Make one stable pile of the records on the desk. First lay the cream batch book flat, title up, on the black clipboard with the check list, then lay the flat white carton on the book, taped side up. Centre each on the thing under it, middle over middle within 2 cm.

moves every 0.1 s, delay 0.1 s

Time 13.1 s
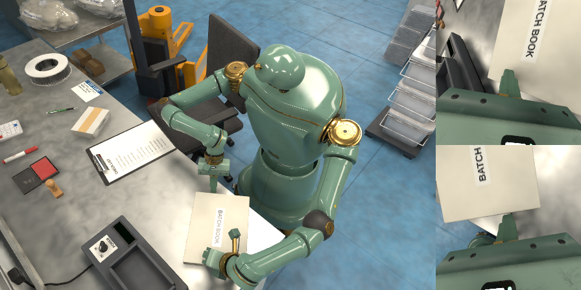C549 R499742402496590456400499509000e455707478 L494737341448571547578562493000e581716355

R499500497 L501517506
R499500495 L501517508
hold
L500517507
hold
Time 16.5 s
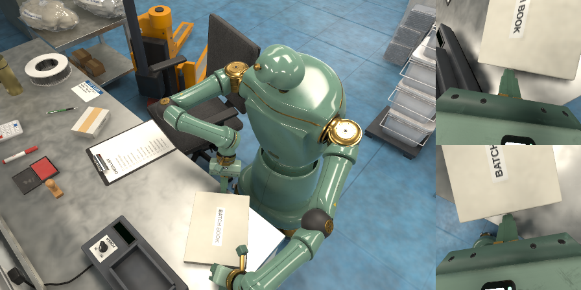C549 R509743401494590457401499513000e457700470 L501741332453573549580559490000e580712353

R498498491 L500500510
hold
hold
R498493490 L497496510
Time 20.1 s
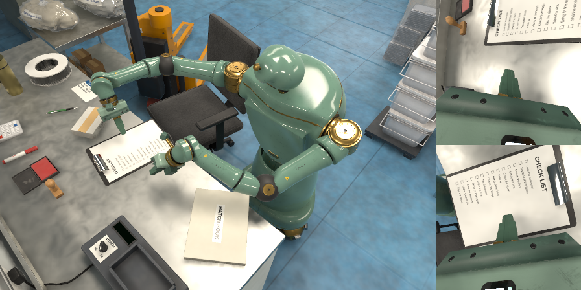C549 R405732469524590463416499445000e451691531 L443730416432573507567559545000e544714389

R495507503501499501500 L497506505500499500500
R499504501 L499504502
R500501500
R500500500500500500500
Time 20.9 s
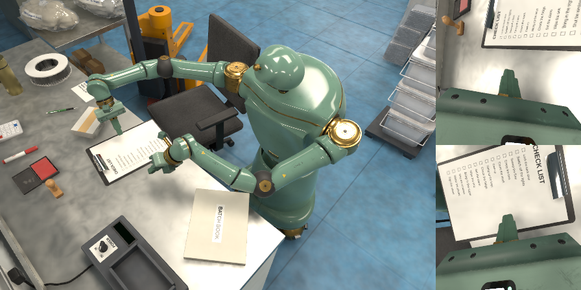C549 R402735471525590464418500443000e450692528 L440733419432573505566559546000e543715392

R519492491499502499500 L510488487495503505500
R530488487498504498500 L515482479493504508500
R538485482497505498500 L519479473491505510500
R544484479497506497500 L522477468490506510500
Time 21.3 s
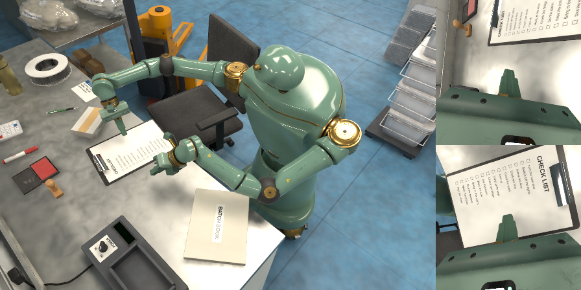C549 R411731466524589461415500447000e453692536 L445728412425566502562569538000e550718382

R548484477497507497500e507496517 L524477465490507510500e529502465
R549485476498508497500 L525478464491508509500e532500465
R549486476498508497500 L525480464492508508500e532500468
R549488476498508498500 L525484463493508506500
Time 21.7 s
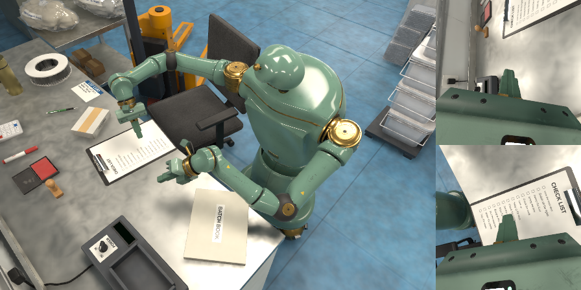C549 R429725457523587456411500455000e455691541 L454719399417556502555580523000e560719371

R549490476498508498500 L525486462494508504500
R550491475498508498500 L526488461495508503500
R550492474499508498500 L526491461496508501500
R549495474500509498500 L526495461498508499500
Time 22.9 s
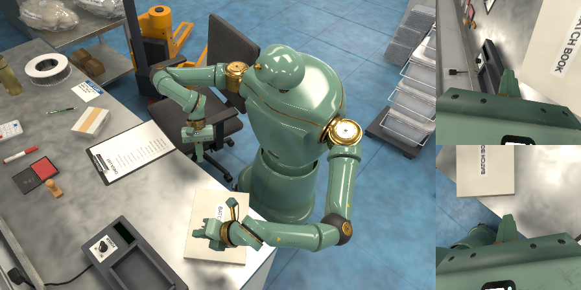C549 R491722421505587451400504496000e447691506 L488717347430566529567574494000e591709349

R538509478503510501500 L524519467505508484500
R530508482502508500500 L519516473504506486500
R521506488501505500500 L513512481502504489500
R511503494500503500500 L507506492501502493500
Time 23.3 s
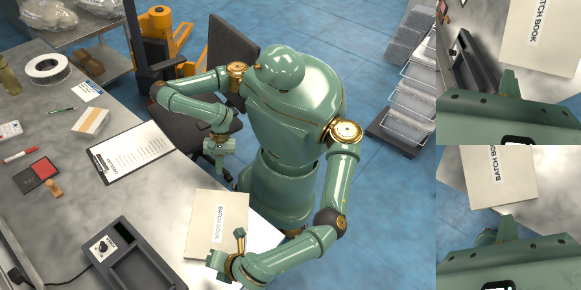C549 R508727410498589455401503512000e453689477 L499725331452576543581557490000e581698350

R504500498500501500500
L500500500
R500499501
hold
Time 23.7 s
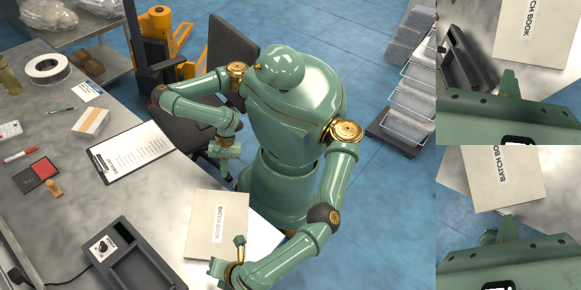C549 R510727409497589455401503514000e454689476 L500726329456578544584554489000e579697351

hold
hold
hold
R500499501
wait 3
R500507499501500503500 L501507502501501499500
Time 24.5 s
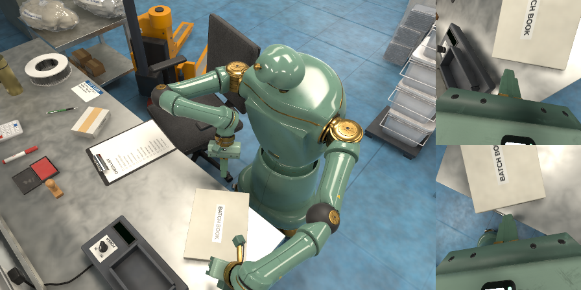C549 R509727409497589455401503513000e454689476 L500726329456578544584554489000e579697351

R500515497501500506500 L501516504
R500521495502500508500 L501523505502501498500
R500523495502500508500 L501525506502502498500
R500521495501500505500 L501522507
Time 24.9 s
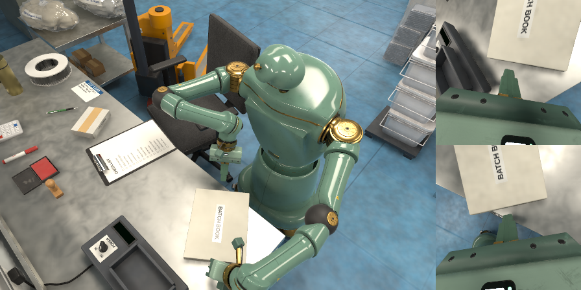C549 R509734408489590458401494513000e456689470 L500734331458578546585552489000e578701352

R500518495500500503500 L501518507
R500512494 L502512507
R500507493 L502507508
R499503493 L501503509
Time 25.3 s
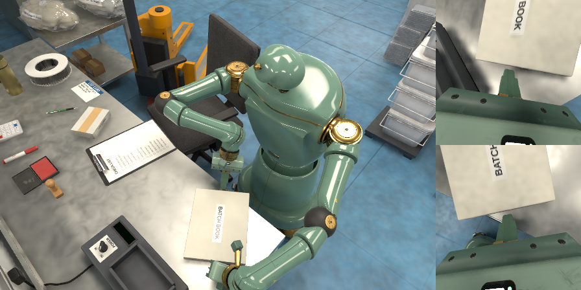C549 R509742405485590458401490514000e458692468 L500741334459578547585551489000e581706352

R499500493 L501500508
R499499493 L501499508
R499497491 L500499510
hold
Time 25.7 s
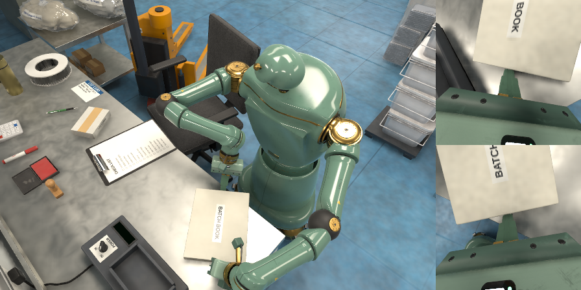C549 R509743404485591460401490513000e458692467 L501742335459579545585551489000e583707351

L498500511
hold
L498500511503502500500
hold
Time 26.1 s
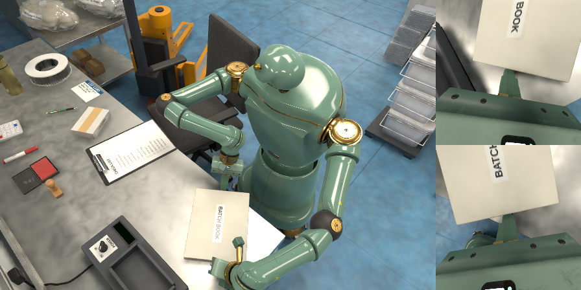C549 R509743404486591461401490513000e458692467 L502741335458579545585551490000e584708351

hold
R499493491 L497496511
R499488491 L497491511
R498483491 L498485511
R498480490 L498482511
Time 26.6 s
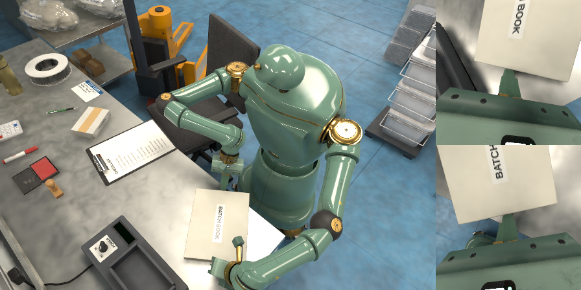C549 R509740404486591461401490513000e458690467 L501739335458579545585551490000e584706350

R500484496 L499484506
R501488500 L501487501
R501493501
L500497501
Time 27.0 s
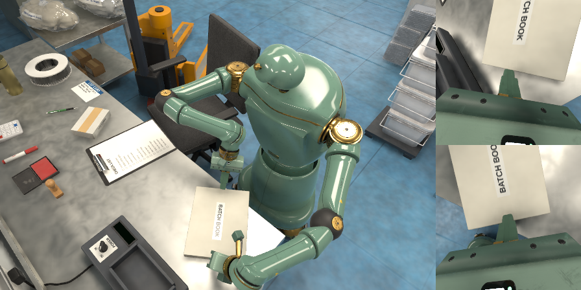C549 R508734401485590458401490513000e458687467 L501734337459578547585551489000e583704350

hold
hold
R500499501500505497500 L501499499498505503500
R500499502499511494500 L500499499495510506500
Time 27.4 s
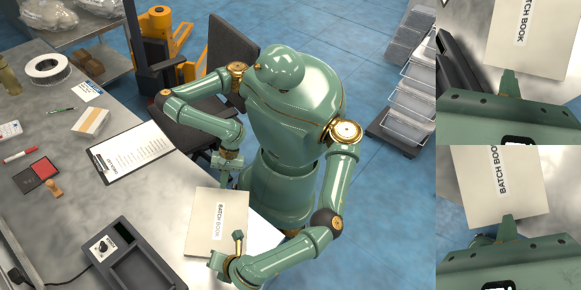C549 R508733401485590458401491514000e458687467 L501733337459578547585552488000e583704350

R500500504499517492500 L500500499492514509500
R501501505499522490500 L500500498490518511500
R502500505499524488500 L500499498489520512500
R501500505498525487500 L500499498488520513500
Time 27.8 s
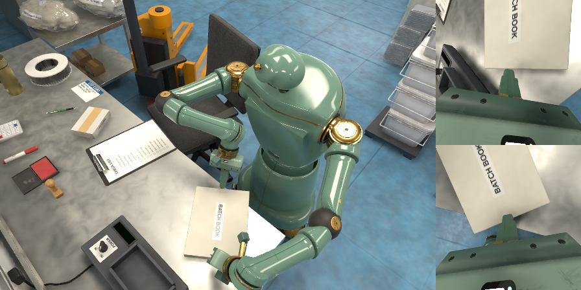C549 R509733403487591461409504541000e458692467 L501733336459578547571560462000e582705351

R501500505498525488500 L500500498488521513500
R501500505499525488500e499509502 L500500498488521513500
R501500506499525488500e498503503 L499500498488521513500
R501500506499525488500e497504504 L500499498488521513500
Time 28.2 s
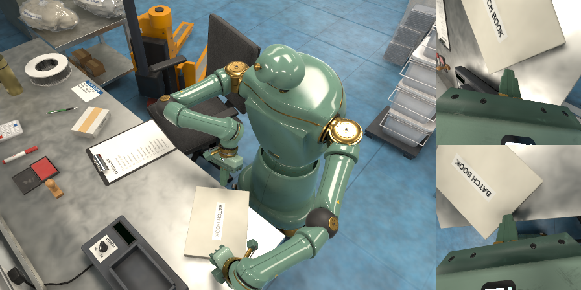C549 R509734405490592463433522571000e457696468 L501733335458578547541562433000e580706352

R501500505498525488500e498510504 L500499499488521513500
R501500505498525487500e498509505 L500500499489521513500
R501500505499525487500e497505506 L499499498489521513500
R501500505499524488500 L500499498488521513500
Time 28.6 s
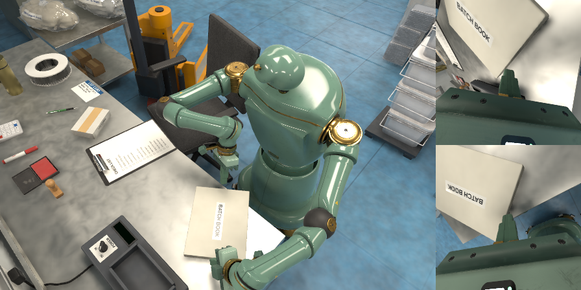C549 R509734407494593463470534589000e456699470 L500734334458577547505554416000e579707353

R501501505499523488500 L500500498489519513500
R501504504499521489500e498507506 L500503499490517511500
R501508502499516493500e498504505 L500507500492513508500
R501510501499510496500e500508503 L501511502495508505500
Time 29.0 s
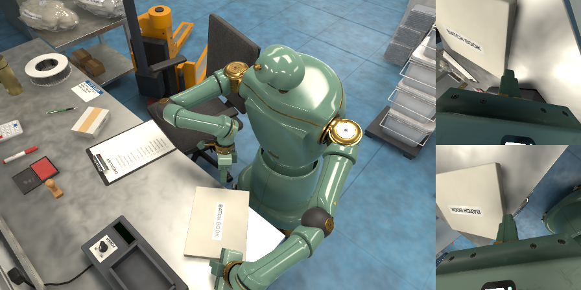C549 R509735409497593463507537593000e456702473 L500735334457577547472538412000e578708354

R501513499e501510502 L501514503498504502500
R500514497500501499500e500505502 L501514503
R499510495 L501509506
R499506494e500498498 L501505507
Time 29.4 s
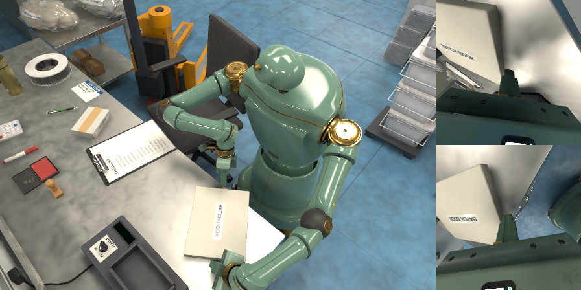C549 R509741408498593462514538592000e456705473 L500740335458577547466535413000e578711354

R500502493e501496496 L501502508
R500500493 L502501508
R500499495 L502499507
R499499494 L500499507
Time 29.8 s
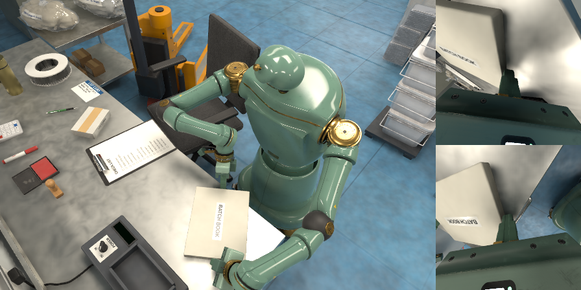C549 R509742405498593463514537592000e457704472 L501742337457578546467534412000e582715354

L499499507
hold
hold
R499495495 L499494507
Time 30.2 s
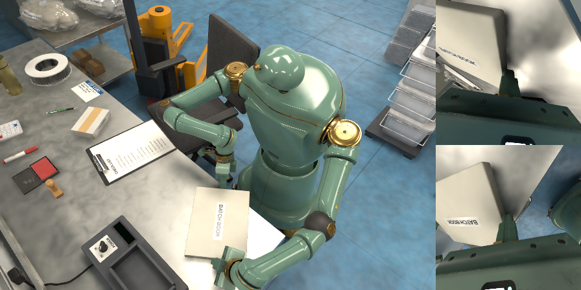C549 R509742405498593464514536592000e457704472 L501742337457578545467533412000e582716354

R499490495 L499489507
R500483495 L499484506
R500480495 L499482507
R499482495 L499483507
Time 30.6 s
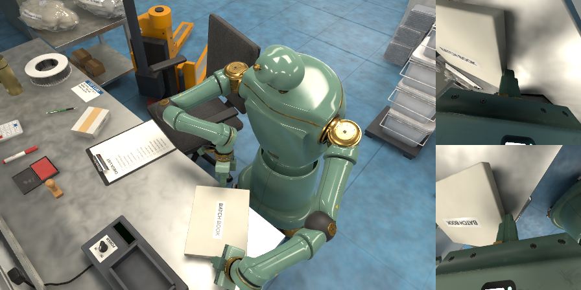C549 R509738405498593465514535593000e457701471 L501737337457578545467533412000e582713353

R499486495 L499487506
R499491495 L498492506
R500495495
L499498507
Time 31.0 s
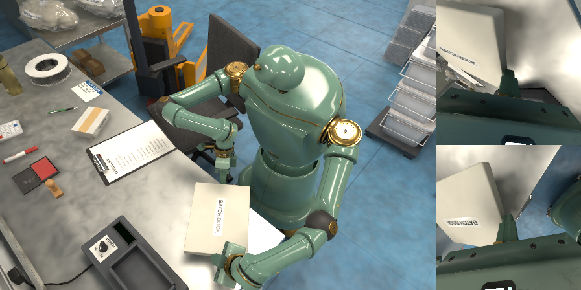C549 R509734405498593465514535593000e457699470 L501733337457578545467533412000e582711353

hold
hold
R492496500497499500500 L495498511502500501500
R484496505497497500500 L490497517502498501500
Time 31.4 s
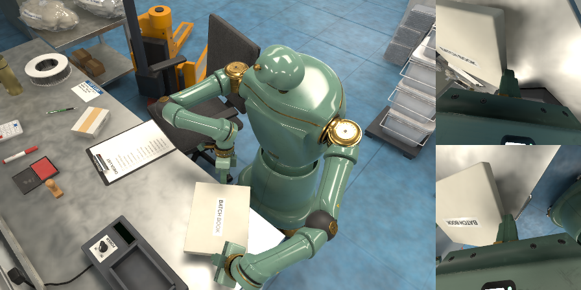C549 R509734405498594465514535593000e457699470 L501733337457578545467533412000e582711352

R476495510497495500500 L486496523502497501500
R470495514497494500500 L483496526502496501500
R465495518497493500500 L479496530502495501500
R461495520497493500500 L477495534502494501500
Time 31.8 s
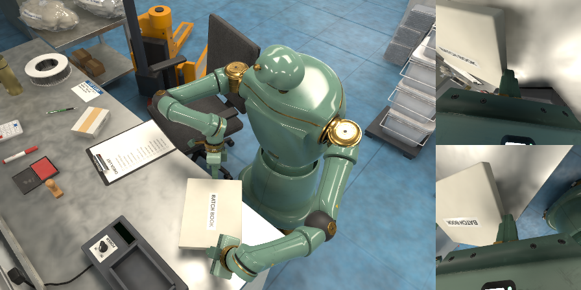C549 R500733411501594465508535593000e452699482 L496732343454578542473533410000e581714353

R459494521497492500500 L477495536502494501500
R458495521497492501500 L477495537503494501500
R458495520497492501500 L476495537503494502500
R459495520497492500500 L476496537503494501500
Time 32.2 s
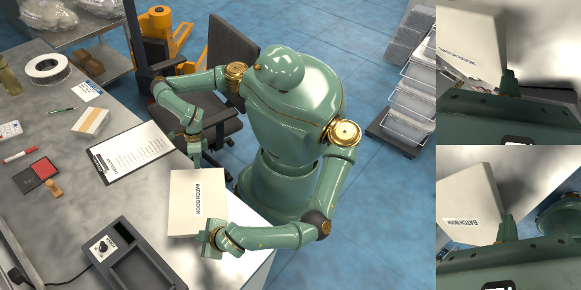C549 R480732424505594465495535594000e448698509 L486731356449578535486533407000e578717356

R459496520497492500500 L476496538502494501500
R459496520497492500500 L476496539502494502500
R459496520497492500500 L475496540503494502500
R459496520497491500500 L475496541503494501500
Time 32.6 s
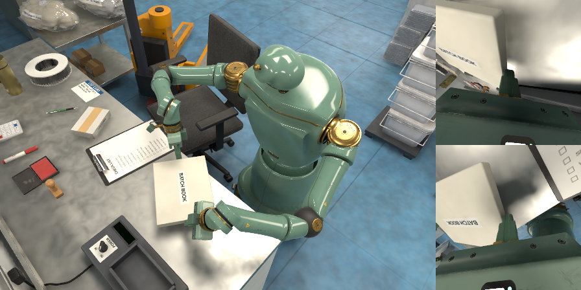C549 R462731436510594466484535592000e450696526 L476731368445578528498532405000e572718360

R459497520497491500500 L475496542503494501500e478504517
R459497520497491500500 L475496542503494502500
R460497519497491500500 L474497542503494502500
R461497519497491500500 L474497543502494502500
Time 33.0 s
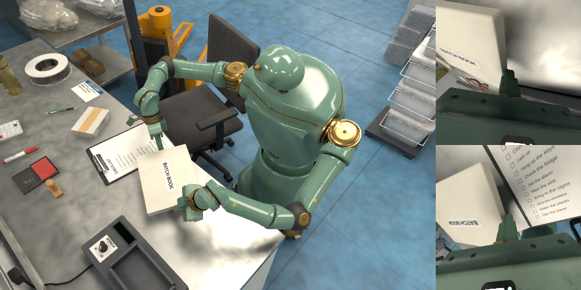C549 R446731445514593467474536590000e452695533 L468730380442578522508533406000e566718365

R461498519498491500500 L474497543502494502500
R461498519498491500500 L474497544503494502500
R461498518497491500500 L473497544503493502500
R461498517497491499500 L473497544502493502500
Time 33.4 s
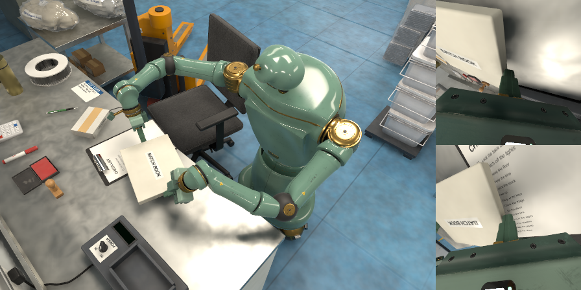C549 R425731458518593469461535585000e452693535 L456730395439578513521533408000e554716376

R463500517498491499500 L474498543502494501500
R466501515498491500500 L475500542503495501500
R472502512498493500500 L479502537502496502500
R480503508498494499500 L483503531502497502500
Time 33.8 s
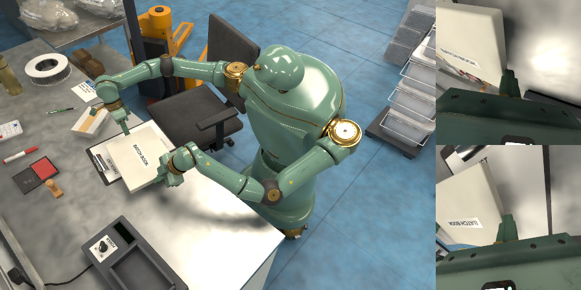C549 R408732468522593472451536580000e450691529 L446731410438578506532532411000e545713387

R489504502 L489503523502498502500
R496505498498497499500 L493504517
hold
hold
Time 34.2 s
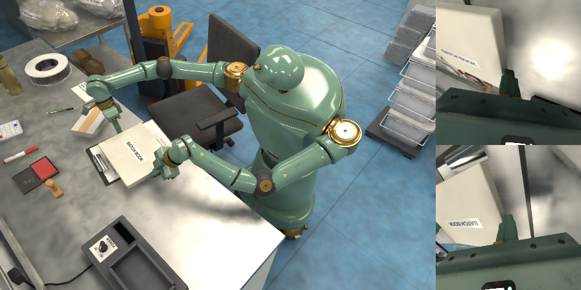C549 R401735471523593473448535578000e449691525 L442734415438578503536532412000e543713392

L498497509
hold
R505498494497500499500
R507499496 L498499510
R509500498498501499500 L498501511503504501500
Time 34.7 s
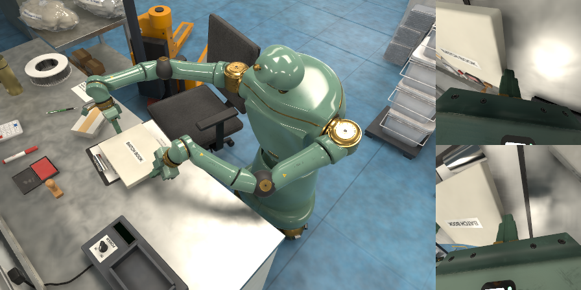C549 R401735471522594472448535578000e450692526 L442734415437578503536532412000e543713392

R510503498498502498500 L498503511
R510505498 L498505510502504502500
R508507497497500498500 L498507510
R507508495 L498507510
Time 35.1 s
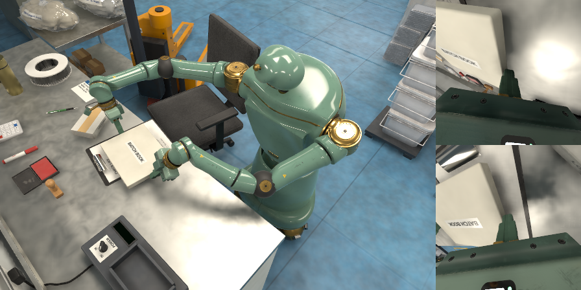C549 R403738473521594472450535579000e451693530 L442737416437578505533533411000e544715392

R506506494 L498506509
R506503493 L498503509
L498500509
hold
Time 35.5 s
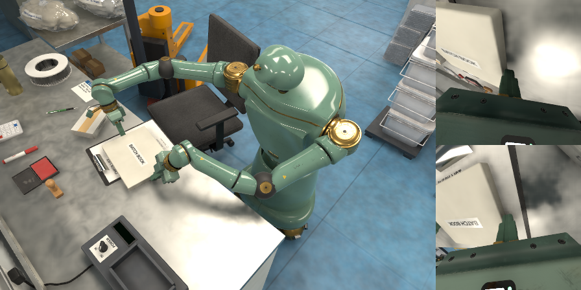C549 R403741473521593472451535579000e451694530 L442740416437578505533533411000e544716392

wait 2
R506500494 L498498509
R506501494 L498499509
hold
R505501493
L497499509502502501500
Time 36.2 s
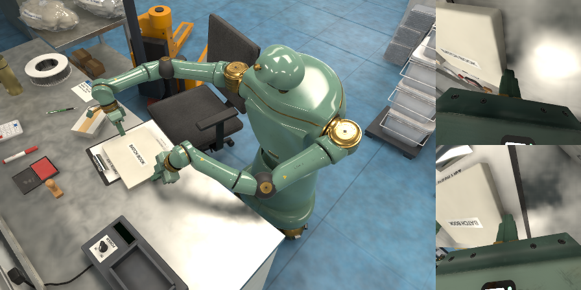C549 R403741473522593471451536579000e451694530 L442741416437578506533533411000e544716392

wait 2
R504499495 L499499507
R502497497 L500498506
R501489500 L501498505
R500481502 L500498504
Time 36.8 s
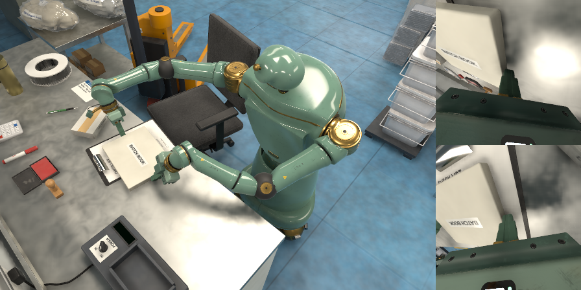C549 R403741474522593471450536579000e451694530 L443741416437578506532533411000e544717392

R499477503499500500500 L497497507501502503500
R498479504 L495497510501502504500
R497483504 L492498513501503505500
R498486504 L490497516501503506500
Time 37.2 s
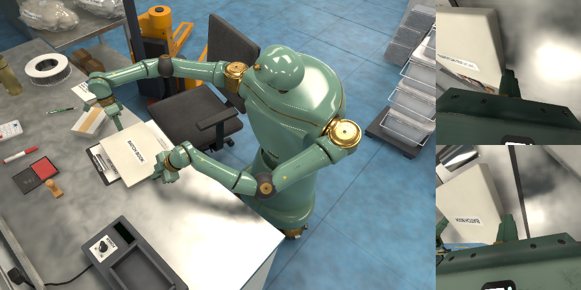C549 R402733476522593471450536579000e451691530 L441741418435576508530535411000e544717392

R498487504 L489496518501503506500
R499487503 L489495520501504507500
R499487501 L488495521502504507500
R500488500 L488495521502504507500
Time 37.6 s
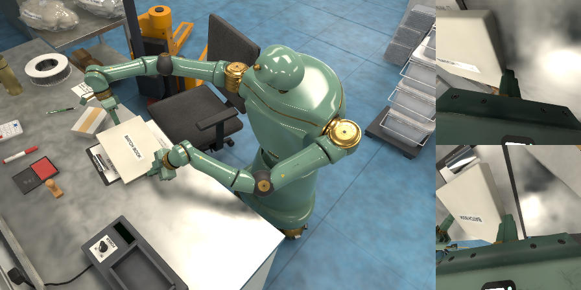C549 R399728480521593471451536579000e450688528 L437741423430570510524537410000e543718397

R502490499 L490494521502505507500
R503492497 L492493520502504506500
hold
R505498492 L496493514502503503500
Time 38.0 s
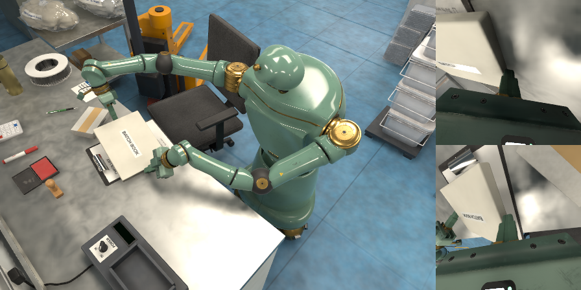C549 R397724482521593471451535579000e450686528 L434742426426567512520539410000e543719398

hold
hold
R506505493
R505511494
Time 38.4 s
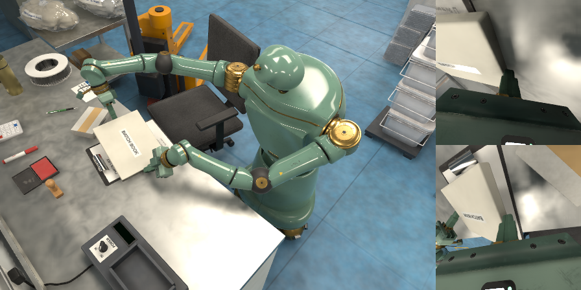C549 R397724482521594472451535580000e450686528 L434742426426566512520539410000e542719399

R504517495
R503521496
R504522496
R504521495 L498494512
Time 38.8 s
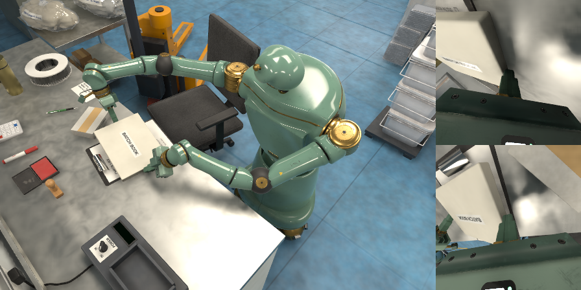C549 R396733484521594472450535580000e450690529 L433741427426566512520539410000e542718399

R505516494
R505512493
R506508492
R506504491
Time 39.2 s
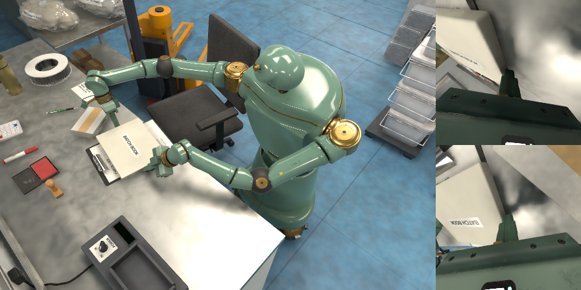C549 R395740485521594472450535580000e450693529 L434741427426566513519539410000e542718399

hold
hold
R505499493 L499497509
R503498495 L500496507
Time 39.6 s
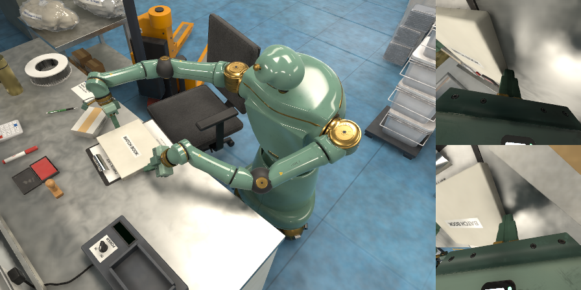C549 R395741485521594472451535580000e450693528 L434741427426566513519539410000e543719398

R501497498 L502495504
R499495501 L504494500501502502500
R498489504 L506490494
R496484506 L509484490
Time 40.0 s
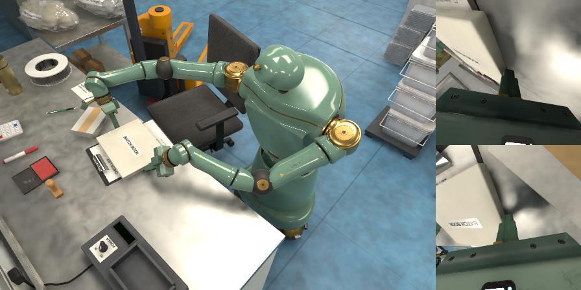C549 R395740485522593471450537579000e450692527 L435739427425565515517540410000e544720396

R494478506499499501500 L512478487e505494482
R492474504499498503500 L513474486500500500540
R489472503500497508500 L517471486500500500540
R484475502500495512500 L521471486500500500540
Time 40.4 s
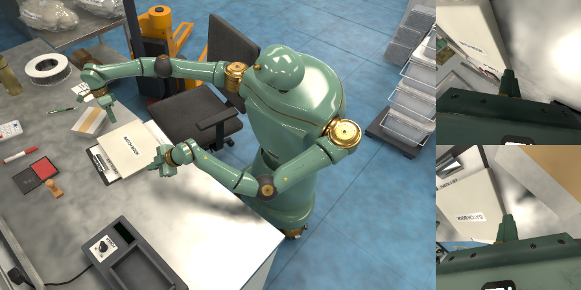C549 R391730487520593470447536577000e449687525 L440729421425564515517541410025e546717388

R478480502499492517500 L525472487500499500540
R473486502498489521500 L527475488500499499540
R470491505497488524500 L528475488500499499531
R469496506496488524500 L529476488
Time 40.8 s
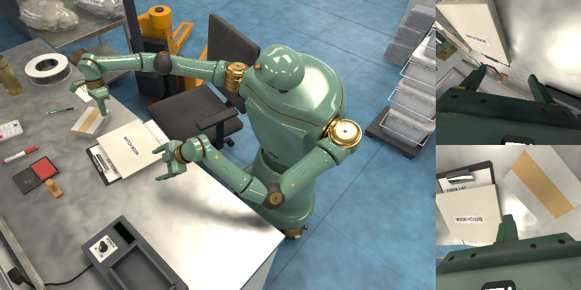C549 R381723489498595470430520568000e450685527 L451718415425564514518540410105e551716379

R471501507496489522500 L528478489
R474504508496490520500 L525480490500499499500
R479505508496491516500 L520484493
R485505507497494511500 L515488495
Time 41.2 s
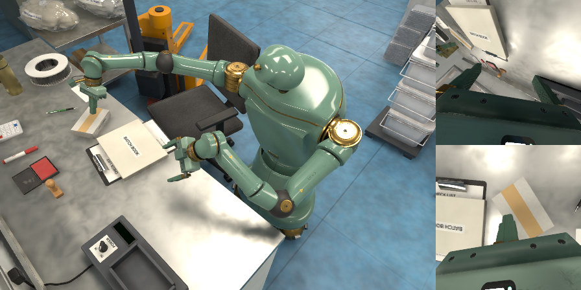C549 R369724492475589463417499555000e451689532 L462709410424564513519540410110e556713371

R492503504499497506500 L508493496
L502497499500500500500
hold
hold
